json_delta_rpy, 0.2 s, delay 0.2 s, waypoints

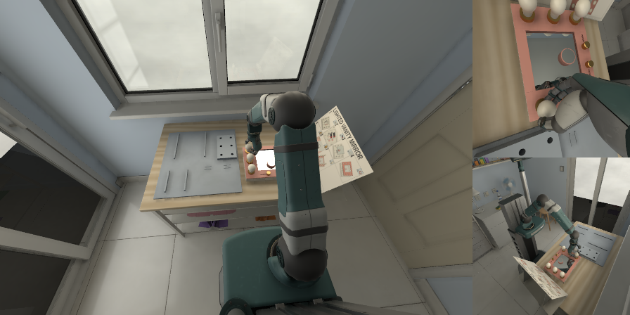R 621 37 843, 47 36 -80, -64 -48 -60, 33, tips 15 22 124, 24 70 125, 6 71 125. Base. Head -5 52. Camera 15 167 1528, 61 -6 -79, -9 -100 0

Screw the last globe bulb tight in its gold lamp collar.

{"arm": {"position": {"x": 0.7, "y": -0.5, "z": 0.4}, "rotation": {"roll": 0.0, "pitch": 0.0, "yaw": 15.2}, "grip": 0.36, "thumb": {"thumb_x": -0.4, "thumb_y": -2.1, "thumb_z": 0.0}, "index": {"index_x": 0.0, "index_y": 2.0, "index_z": 0.0}, "middle": {"middle_x": 0.0, "middle_y": 2.0, "middle_z": 0.0}}, "base": {"forward": -0.1, "left": 0.0, "turn_left": 0.0}}
